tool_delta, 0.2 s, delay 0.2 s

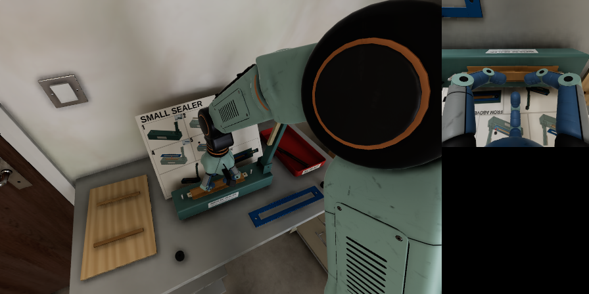R -12 536 381, -2 100 4, -99 -2 12, 34, tips 0 -25 133, 22 12 132, -22 13 132. Base. Camera 635, 0 71 71, 100 0 0

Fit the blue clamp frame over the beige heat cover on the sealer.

R500500493500500500501t500499501i501501501m499501501 B500500500
